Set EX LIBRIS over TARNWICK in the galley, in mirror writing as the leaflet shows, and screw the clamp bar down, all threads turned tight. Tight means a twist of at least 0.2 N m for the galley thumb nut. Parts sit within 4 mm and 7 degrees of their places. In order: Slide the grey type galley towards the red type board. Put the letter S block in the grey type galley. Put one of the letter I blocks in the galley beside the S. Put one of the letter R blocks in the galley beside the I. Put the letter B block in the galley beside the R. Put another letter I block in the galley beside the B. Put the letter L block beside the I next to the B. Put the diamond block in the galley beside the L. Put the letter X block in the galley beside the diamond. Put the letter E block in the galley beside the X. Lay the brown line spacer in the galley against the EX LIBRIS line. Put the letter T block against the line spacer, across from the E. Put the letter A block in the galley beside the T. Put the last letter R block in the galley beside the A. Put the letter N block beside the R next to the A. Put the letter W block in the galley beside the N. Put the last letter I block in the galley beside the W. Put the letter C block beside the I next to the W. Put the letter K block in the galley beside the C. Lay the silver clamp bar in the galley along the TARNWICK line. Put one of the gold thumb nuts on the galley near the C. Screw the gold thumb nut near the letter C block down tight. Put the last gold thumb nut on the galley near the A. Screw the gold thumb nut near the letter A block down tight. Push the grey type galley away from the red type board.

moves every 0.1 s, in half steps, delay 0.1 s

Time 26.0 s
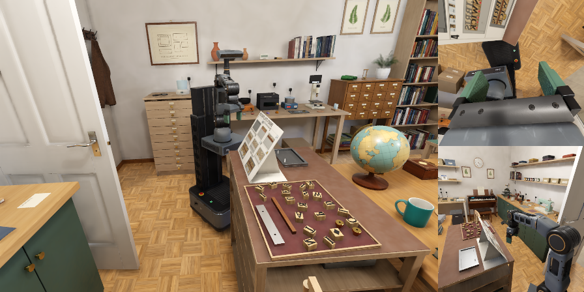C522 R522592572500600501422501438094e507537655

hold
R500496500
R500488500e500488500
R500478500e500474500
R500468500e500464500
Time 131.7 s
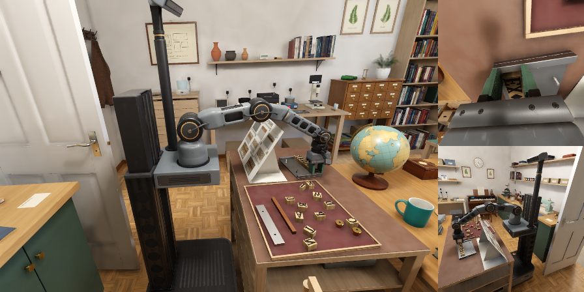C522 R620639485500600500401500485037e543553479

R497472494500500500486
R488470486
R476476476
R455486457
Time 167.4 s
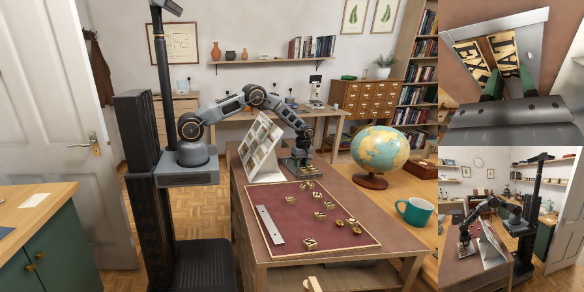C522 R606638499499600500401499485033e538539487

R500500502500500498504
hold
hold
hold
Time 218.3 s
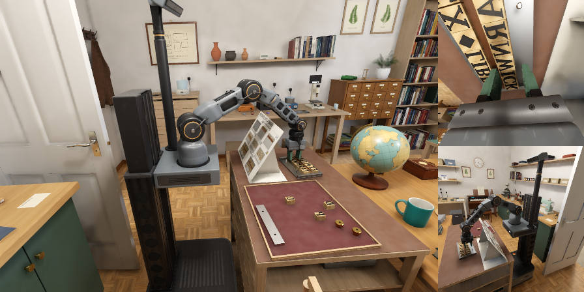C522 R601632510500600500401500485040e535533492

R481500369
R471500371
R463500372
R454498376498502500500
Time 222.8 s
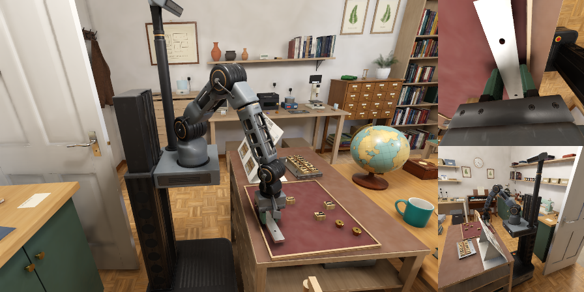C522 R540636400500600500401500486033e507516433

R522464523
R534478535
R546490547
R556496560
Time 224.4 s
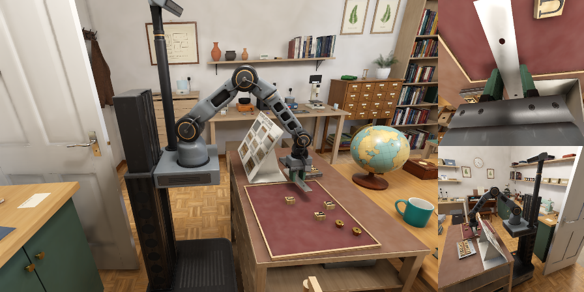C522 R585629455499600500401499486033e526518463

R540500587
R532500588
R527498591502498500500
R517498592
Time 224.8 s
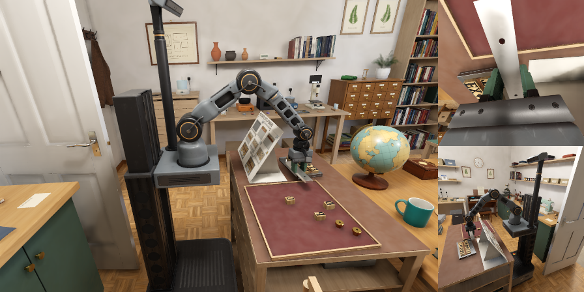C522 R593629475499600499401499486033e530522473

R507498594
R498498589
R489498581
R484498565
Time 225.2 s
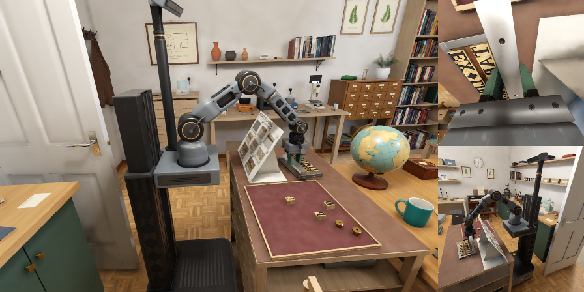C522 R594629497500600500401500485033e530524486

R482498552
R484502539
R488508526
R492512513
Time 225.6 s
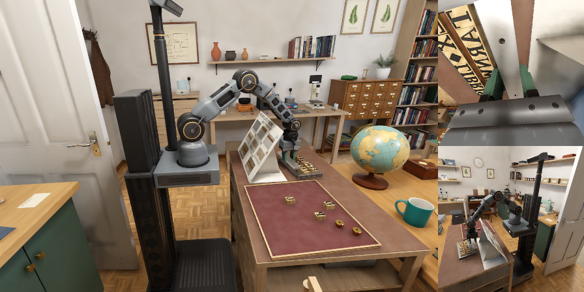C522 R590630506500600500401500485033e529524490

R497514505
R500512500
hold
R500502498
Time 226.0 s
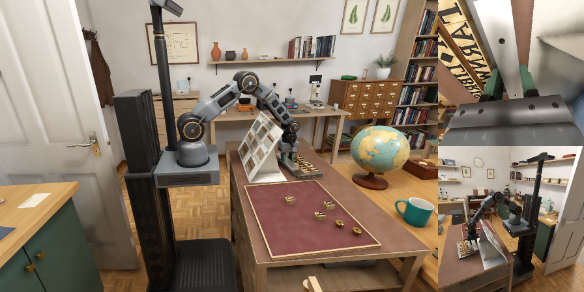C522 R590633507500600500401500485033e530525491

hold
hold
R500498500
hold
R506500499
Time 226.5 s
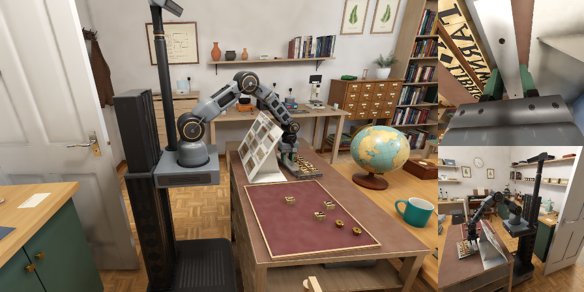C522 R590633507500600500401500485033e530525491

R512502496
R519504493
R525504492
R521504495
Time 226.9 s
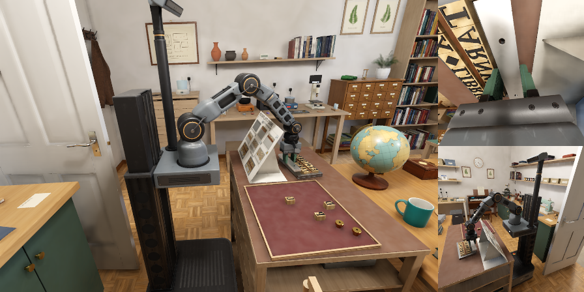C522 R594634506500600500401500485033e532528490

R514502496
R506502497
R502502500
R500504500
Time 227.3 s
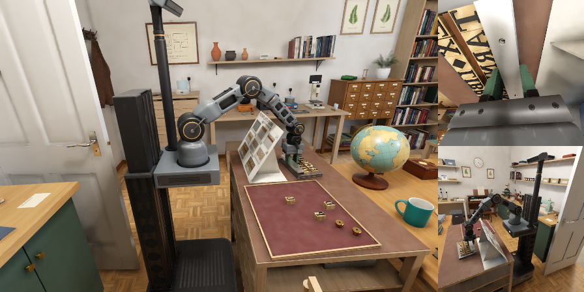C522 R596635505500600500401500485033e533530490

R500506500
R500504500
R500502500
hold
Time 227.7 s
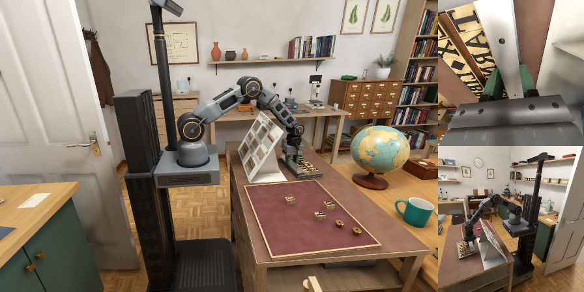C522 R596636505500600500401500485033e533531490

hold
hold
R500500500500500500510
R500500500500500500504
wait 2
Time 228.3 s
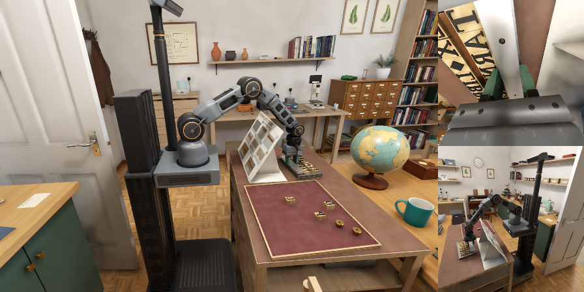C522 R596636505500600500401500485033e534531490

hold
hold
hold
hold
R500488500
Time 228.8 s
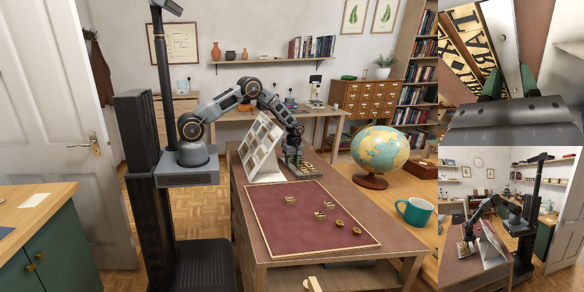C522 R596636505500600500401500485037e534531490

R500478498500500500496
R500480488500498500500
R500490474500496500500
R502496447500492500500
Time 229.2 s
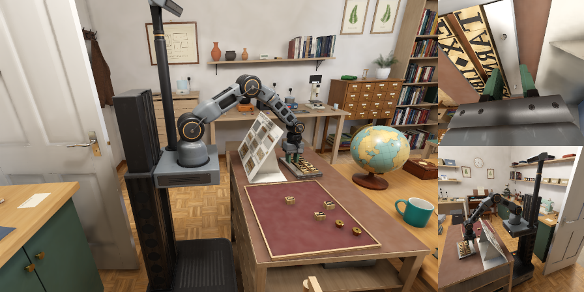C522 R596633504500600500401500485033e532528489

R505498420500488500500
R506498396500486500500
R505500380500484500500
R506500373500484500500
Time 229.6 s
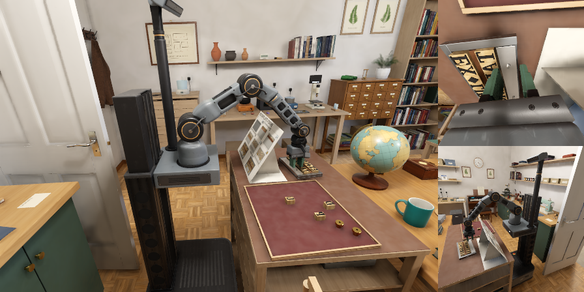C522 R597632488500600500403500476033e533527481

R506500373498484500500
R504500376498484500500
R504500376498484500500
R506500375498482500500
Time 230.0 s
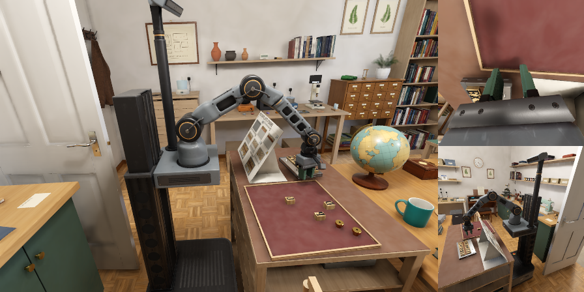C522 R598632460500600500407500464033e533528466

R506500373500482500500
R506500373500484500500
R506500375498484500500
R506500375498484500500
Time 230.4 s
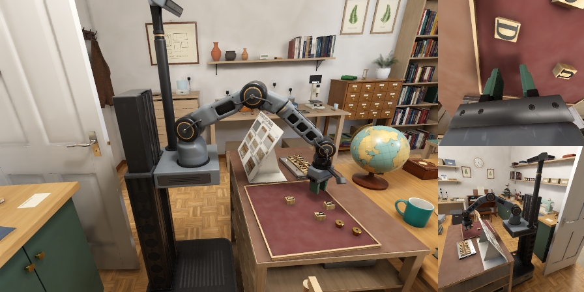C522 R599632431500600501412500452033e533533452

R507500377498484500500
R505500392500486500500
R504500408500488500500
R503500433498490498500
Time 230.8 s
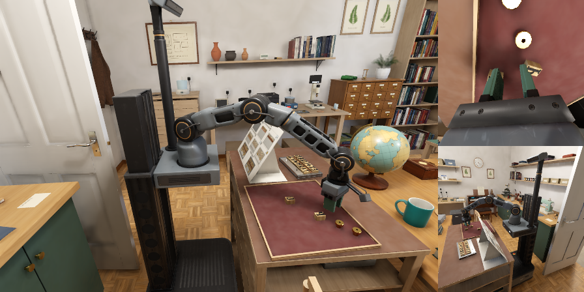C522 R601632405499600501419500442033e533545439

R503502455498494498500
R502504477
R501506494
hold
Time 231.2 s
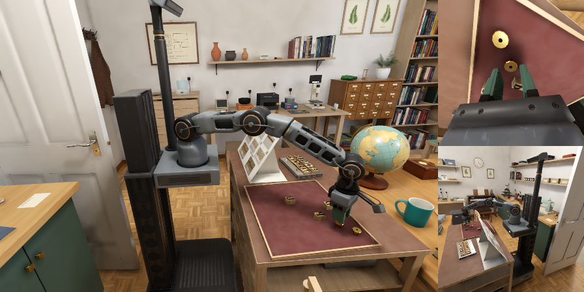C522 R601633394500600500422500438033e533554434

hold
hold
R502512500
R502522498
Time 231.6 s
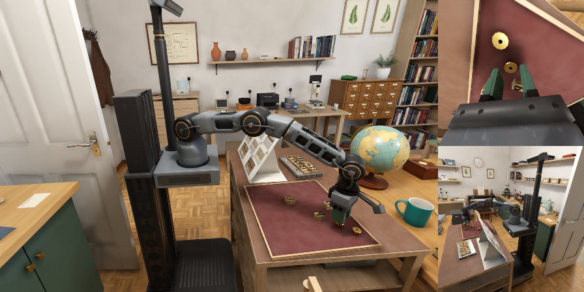C522 R601633394500600500422500438033e533554434

R502528498
R502526500
R500520502
R500512500
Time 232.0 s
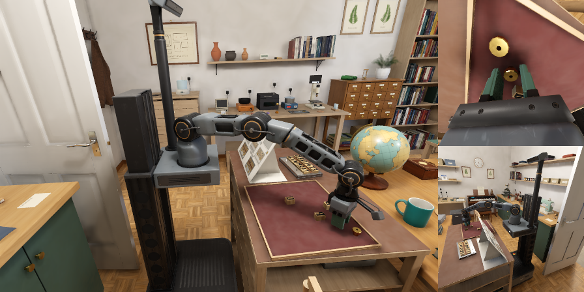C522 R602639394500600500422500438033e533559434

hold
R500502500
R500500500500500500482
hold
hold
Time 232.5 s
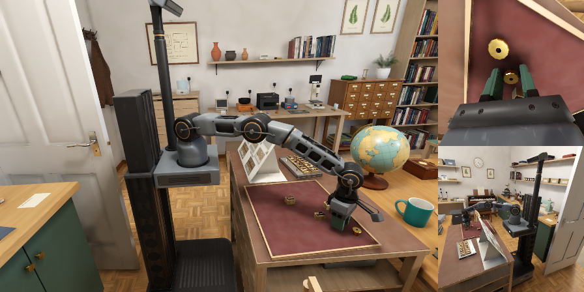C522 R602640394500600500422500438033e534560434

hold
hold
hold
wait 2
R500486500
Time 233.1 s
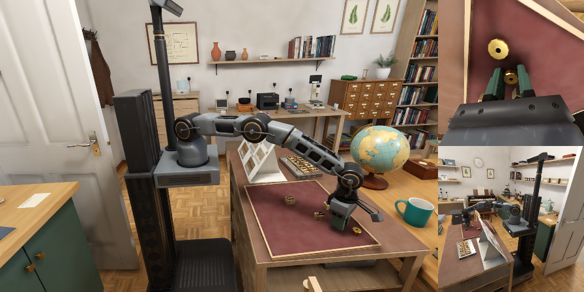C522 R602640394500600500422500438026e533560434

R500472502
R500454510
R499442520
R497452545
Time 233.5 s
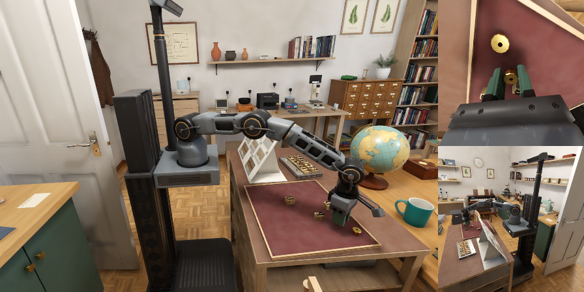C522 R602635395500600500422500438026e533554435

R495472572
R495488598
R494494614
R491498621
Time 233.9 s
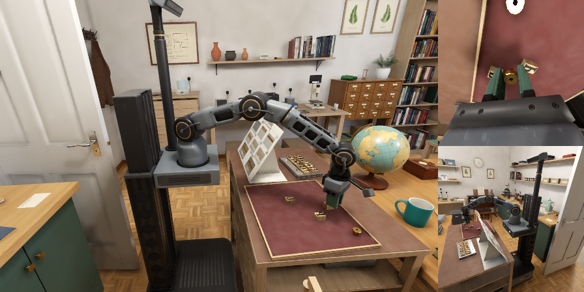C522 R601627410500600500422500438026e532539442

R491500623
R493500623
R493500623
R493500623
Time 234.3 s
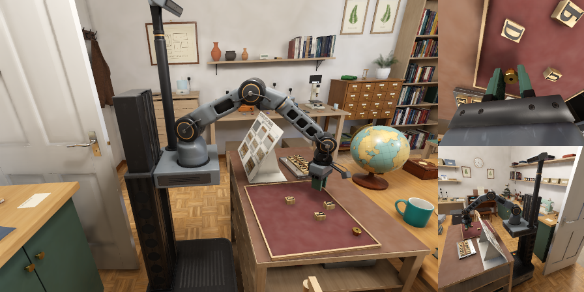C522 R599627440500600499422500438026e532527459

R493498623
R493498623
R493500623
R493500623
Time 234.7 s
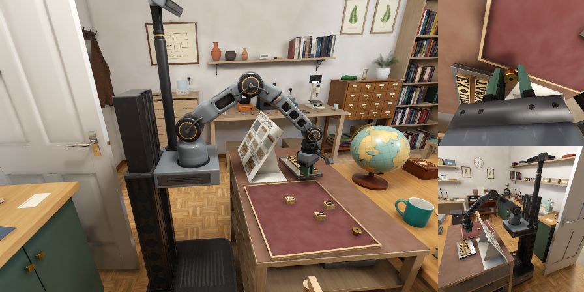C522 R597627468500600499422499438026e531524473

R493500623
R491500623
R493500621
R494498614502498500500
